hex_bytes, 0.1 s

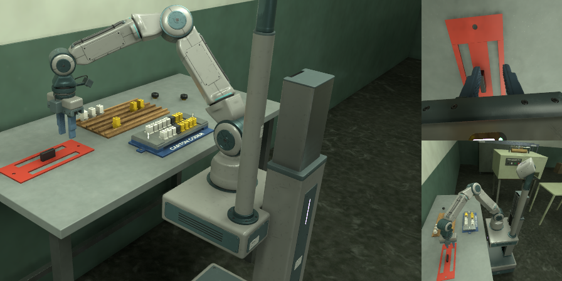R -403 638 1338, 0 100 -1, 82 -1 -57, 36. Base. Camera 723, 3 43 90, 100 -7 0

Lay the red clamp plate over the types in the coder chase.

74B7AE83C80D803800ACE800800800
